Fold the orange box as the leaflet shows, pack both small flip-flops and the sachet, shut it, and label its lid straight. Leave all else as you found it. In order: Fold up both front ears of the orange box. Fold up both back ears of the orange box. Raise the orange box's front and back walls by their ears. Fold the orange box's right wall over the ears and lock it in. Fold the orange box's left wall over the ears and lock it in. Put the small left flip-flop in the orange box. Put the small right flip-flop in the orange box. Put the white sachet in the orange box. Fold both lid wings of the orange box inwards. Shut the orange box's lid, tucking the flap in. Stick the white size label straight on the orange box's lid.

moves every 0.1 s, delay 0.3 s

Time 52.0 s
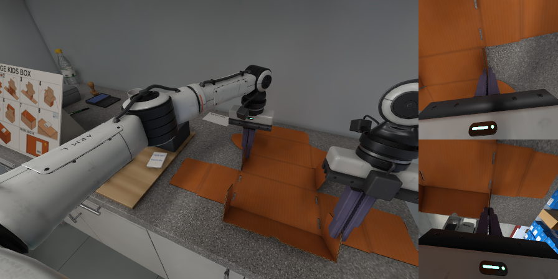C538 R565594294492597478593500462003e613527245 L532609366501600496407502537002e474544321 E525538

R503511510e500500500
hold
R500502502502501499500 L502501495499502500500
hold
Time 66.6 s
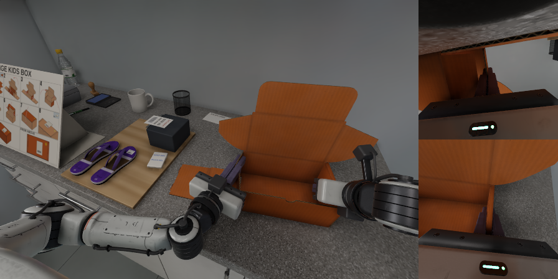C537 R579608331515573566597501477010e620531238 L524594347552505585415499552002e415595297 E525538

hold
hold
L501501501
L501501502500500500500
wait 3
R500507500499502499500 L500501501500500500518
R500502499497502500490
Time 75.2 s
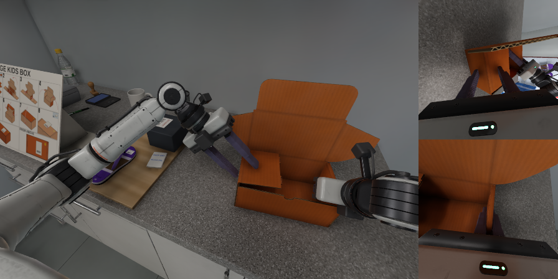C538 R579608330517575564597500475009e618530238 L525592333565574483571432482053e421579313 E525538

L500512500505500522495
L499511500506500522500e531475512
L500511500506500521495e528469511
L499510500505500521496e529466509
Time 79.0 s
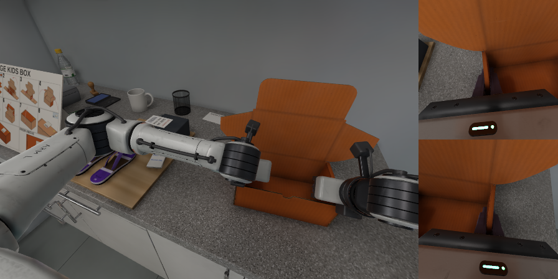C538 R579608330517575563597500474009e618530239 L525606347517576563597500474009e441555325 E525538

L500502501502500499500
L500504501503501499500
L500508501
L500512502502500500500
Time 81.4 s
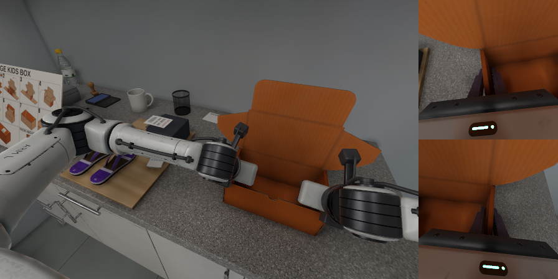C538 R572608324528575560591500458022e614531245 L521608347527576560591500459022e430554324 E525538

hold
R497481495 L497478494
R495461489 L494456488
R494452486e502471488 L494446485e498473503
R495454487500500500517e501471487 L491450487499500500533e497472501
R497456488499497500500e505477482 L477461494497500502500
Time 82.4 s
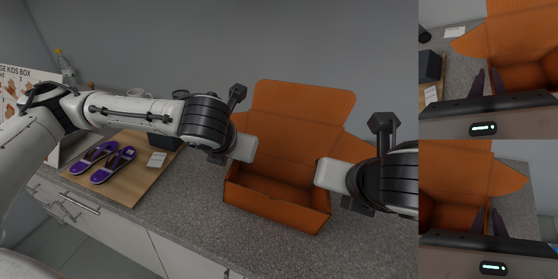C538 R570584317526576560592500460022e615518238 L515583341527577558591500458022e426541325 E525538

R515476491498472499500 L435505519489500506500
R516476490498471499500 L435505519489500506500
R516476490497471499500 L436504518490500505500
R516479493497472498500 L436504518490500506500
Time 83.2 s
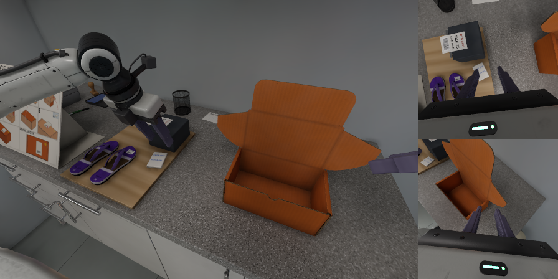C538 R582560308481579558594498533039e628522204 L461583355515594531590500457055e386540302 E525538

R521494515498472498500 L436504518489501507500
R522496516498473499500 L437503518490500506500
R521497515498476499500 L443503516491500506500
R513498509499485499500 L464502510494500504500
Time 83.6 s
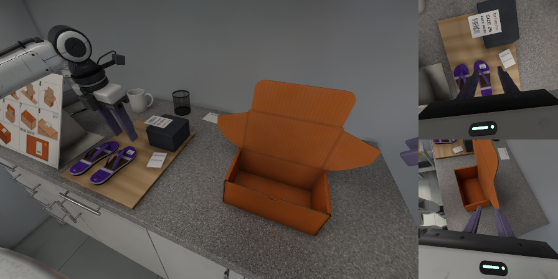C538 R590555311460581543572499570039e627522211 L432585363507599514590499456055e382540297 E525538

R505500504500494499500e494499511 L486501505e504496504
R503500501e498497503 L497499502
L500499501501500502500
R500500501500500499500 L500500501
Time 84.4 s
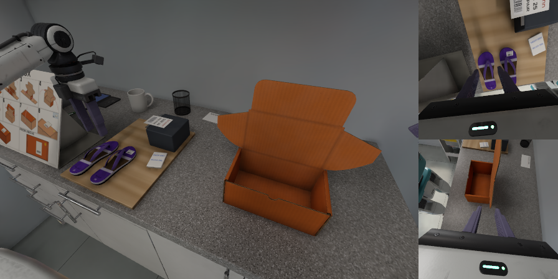C538 R598553317449583523542500591039e621521230 L408586369500600500590500456055e385539301 E525538

L499528499
L498532499
L499528500
L500525500
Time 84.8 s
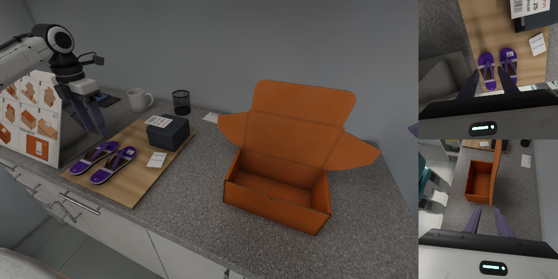C538 R598553317449583523542500591039e620521231 L408588370500600500590500456055e385539300 E525538

L500522500
L500514500
L500505500
hold
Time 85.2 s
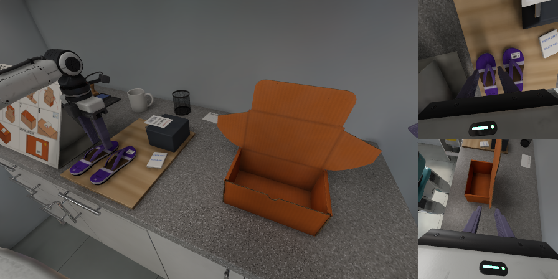C538 R598553317449583523542500591039e620521231 L407601369500600500590500456055e384542299 E525538

hold
L500500500500501500497
hold
hold
hold
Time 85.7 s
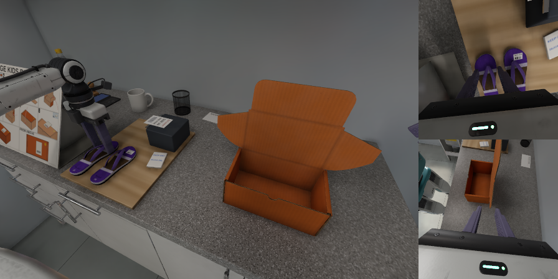C538 R598553317449583523542500591039e620521231 L407605369500600500590500456055e383542298 E525538

L500500500500500500497
hold
L500500500500500500497
hold
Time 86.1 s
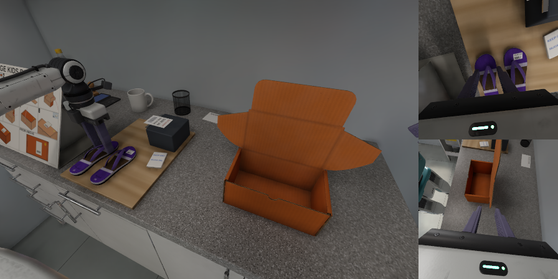C538 R598553317449583523542500591039e620521231 L407605369500600500589500455052e383542298 E525538

L500500500500500500497
hold
L500500500500500500497
hold
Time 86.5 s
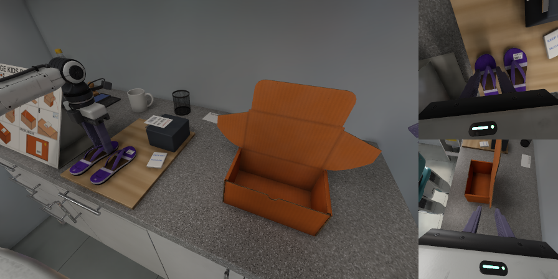C538 R598553317449583523542500591039e621521231 L407605369500600500589500455046e383542298 E525538

L500500500500500500497
hold
L500500500500500500497
hold
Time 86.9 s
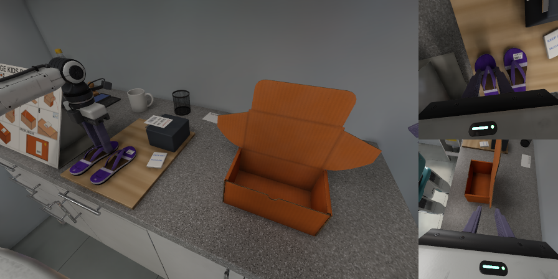C538 R598553317449583523542500591039e621521231 L407605369500600500589500455040e383542298 E525538

L500500500500500500497
hold
L500500500500500500497
hold
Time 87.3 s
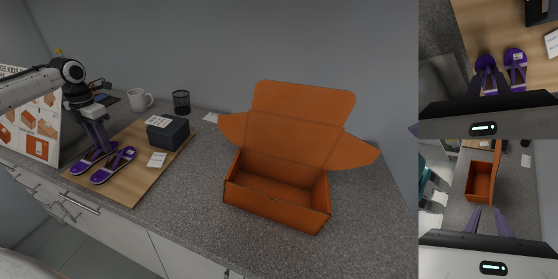C538 R598553317449583523542500591039e621521231 L407605369500600500589500455034e383542298 E525538

L500488500
L500465500
L502448499500500500497
Re500501500 L505445498e507488508
L519455494501506501500
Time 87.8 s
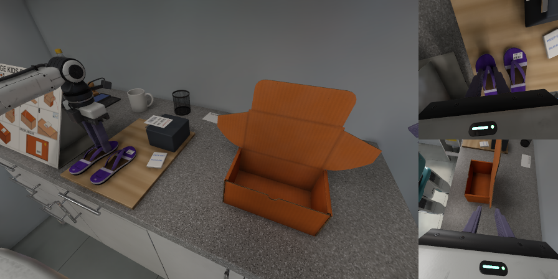C538 R598553317449583523542500591039e621521230 L407603369500600500589500455030e383542298 E525538

L540471486503516501500
L555485481504523502497
L561494478505525502500
L564499478505525502500
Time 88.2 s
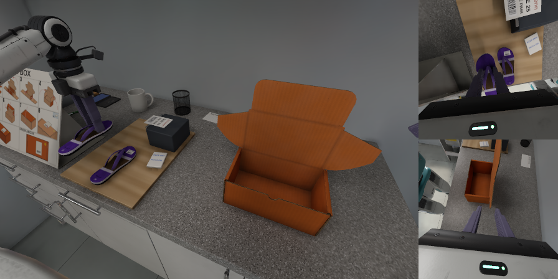C538 R598553317449583523542500591039e621521231 L411581368500600501588501452028e386538301 E525538

L564501478504525502500e516497515
L565500478504525501500e520496518
L565499477504525501500e524497520
L565500477504525501497e531498523
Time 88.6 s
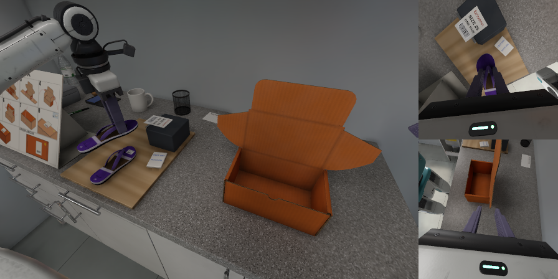C538 R598553317449583523542500591039e620521231 L437577359498599510565509424027e389537304 E525538

L565500478505525502500e537496524
L565500478505525502500e540496523
L565499478504525501500e545494521
L564500477504522501500e546487517
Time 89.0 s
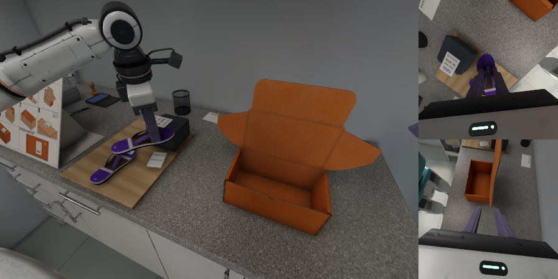C538 R598553317449583523542500591039e620521231 L466576349500598517531517406027e400536313 E525538

L563500477504518501500e550485514
L563501476503514500500e554490511
L564502476502513500500e557494507
L564502476502513500500e558494502
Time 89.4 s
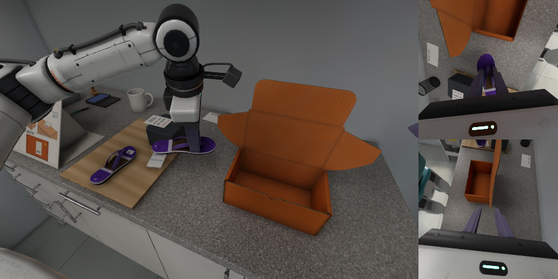C538 R598553317449583523542500591039e621521231 L494576339504597524495524403026e420532323 E525538

L563502476503513500500e558495497
L562502477503513500500e558496492
L560501478502512500500e554496488
L547501483502509500500e541497488
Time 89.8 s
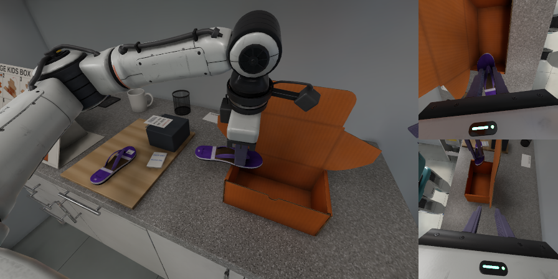C538 R598553317449583523542500591039e620521231 L523577329508596526474528407026e446528326 E525538

L524501491501505500500
L507500498
hold
L500500500500500499500
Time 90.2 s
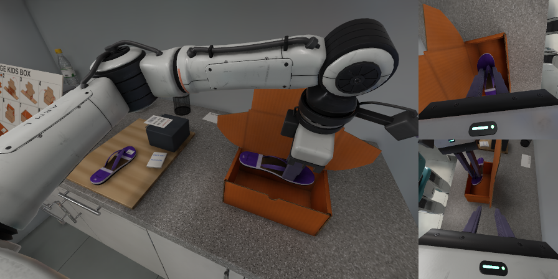C538 R598553317449583523542500591039e620521231 L547578319511595528458530414025e469526321 E525538

hold
hold
L503517510500497499500
L505534518500495498500
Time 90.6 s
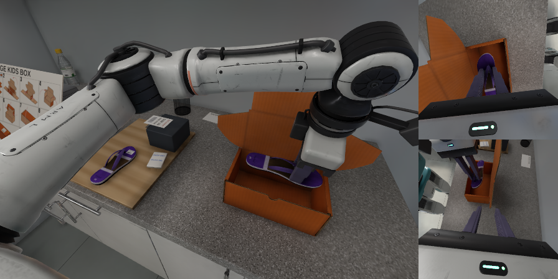C538 R598553317449583523542500591039e621521231 L549578319512595528457531415025e471527320 E525538

L505540518
L505537513
L504532510500500500500
L504528508
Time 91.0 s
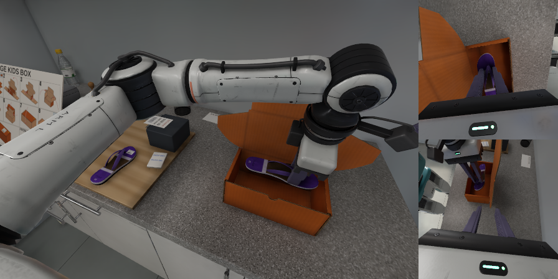C538 R598553317449583523542500591039e621521231 L551586323512595529461531413025e470531321 E525538

L503522506
L502516505e501505500
L501508502
hold
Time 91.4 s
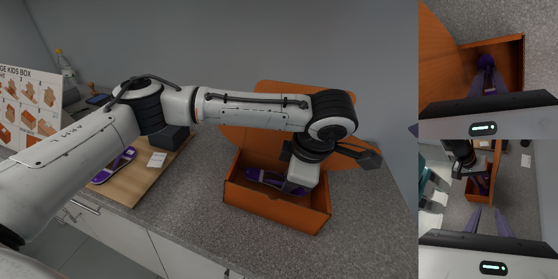C538 R598553317449583523542500591039e621521231 L553600328512595528461531413025e471539322 E525538

L500500500
hold
hold
hold
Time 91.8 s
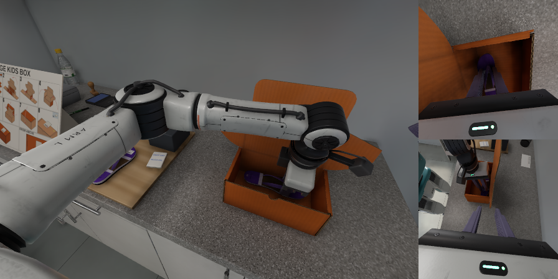C538 R598553317449583523542500591039e620521231 L553605329512595529461531413025e471540322 E525538

L500499500500499500519
hold
L500500500500500500500
L500500500
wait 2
L499488496
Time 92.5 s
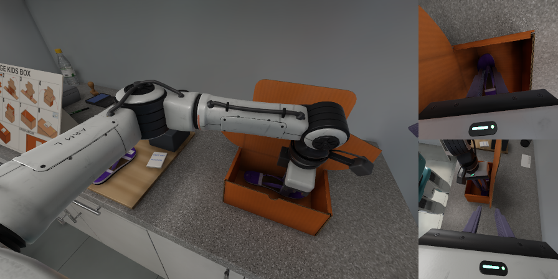C538 R598553317449583523542500591039e620521231 L553605329512595529462531413025e471540322 E525538

L496466490
L493451486
L491448485
L481456491499497500510e486476502
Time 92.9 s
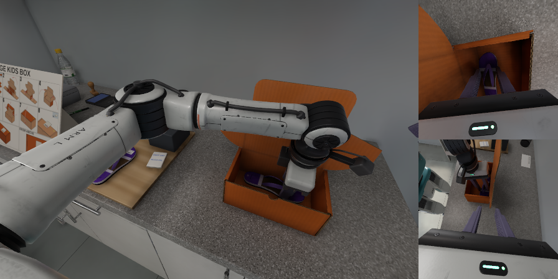C538 R598553317449583523542500591039e620521231 L553603328512595529462531413044e471539322 E525538

L462469503498493500500e470483507
R500500500 L446483514497489500500e453495511
L438493520497487499500e445502510
L436498522497486499500e441504506
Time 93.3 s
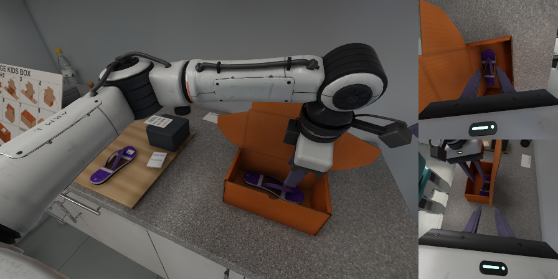C538 R598553317449583523542500591039e620521231 L548582323512595529464531412044e468529322 E525538

L435499522497486500500e440504501
L435500523497486500500
L435501523497486499500
L435503522496482499500
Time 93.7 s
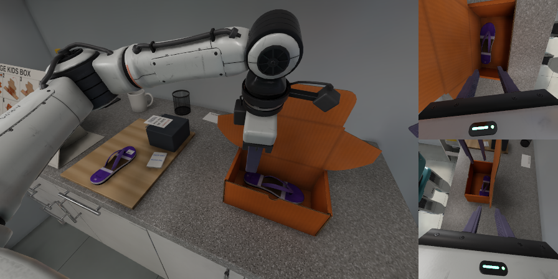C538 R598553317449583523542500591039e621521230 L522576330509596527481528406054e444528326 E525538

L435506522494475499500
L436508522494470499500
L436509521494468498500e458504478
L436509520493468498500
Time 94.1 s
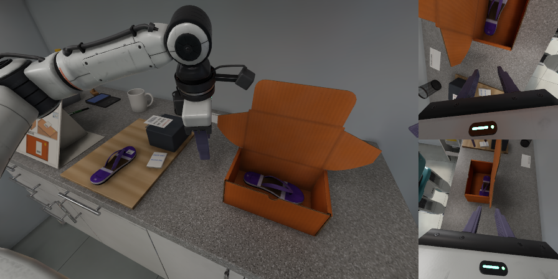C538 R598553317449583523542500591039e621521230 L494577340505597524504524403054e418532322 E525538

L436509521494468498500
L437510521494468498500
L438509521494468498500
L439508520494469498500
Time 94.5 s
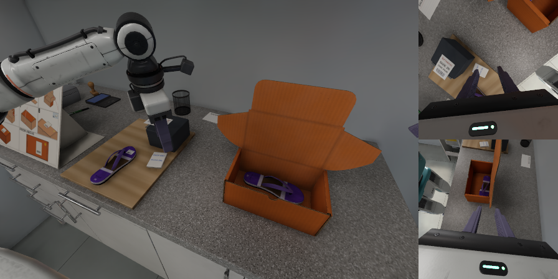C538 R598553317449583523542500591039e621521231 L465580349500599515549513414054e399535312 E525538

L441508519494470498500
L454507515496477499500
L476504508498488500500
L494501503500496501500
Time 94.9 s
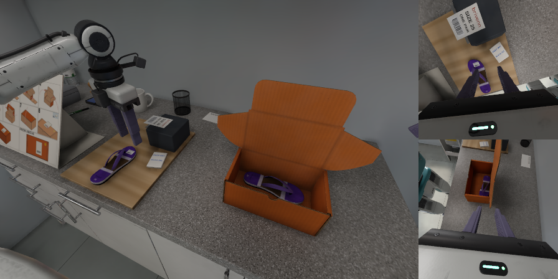C538 R598553317449583523542500591039e621521230 L437584358499600504585503447054e388538303 E525538

L500500501
hold
hold
L500514500
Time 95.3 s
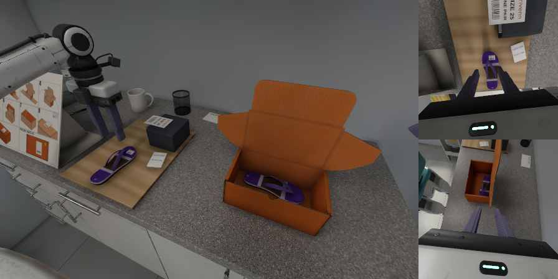C538 R598553317449583523542500591039e621521230 L424586362500600500595500467054e386538301 E525538

L500527499
L500531499
L500528500
L500525500
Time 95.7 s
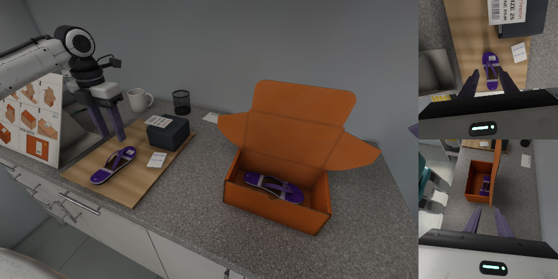C538 R598553317449583523542500591039e621521231 L424589362500600500594500467054e385539301 E525538

L500521500
L500513500
L500505500
L500501500
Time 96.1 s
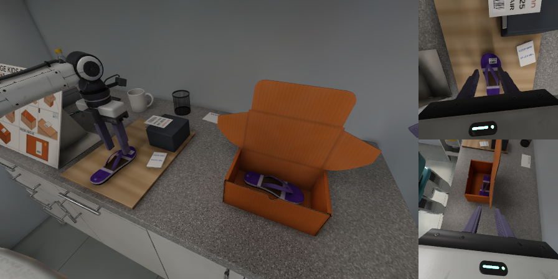C538 R598553317449583523542500591039e621521231 L424601362499600500594501467054e384541299 E525538

hold
hold
L500500500500500499497
hold
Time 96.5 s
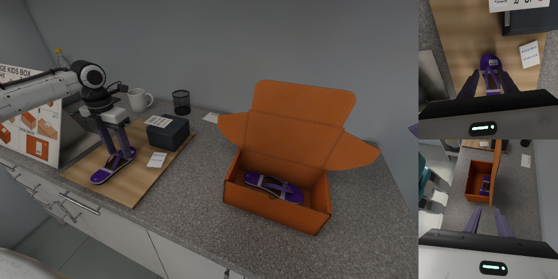C538 R598553317449583523542500591039e621521231 L424605362500600500594500467054e384542299 E525538

L500500500500500500500
hold
L500500500500500500497
hold
L500500500500500500497
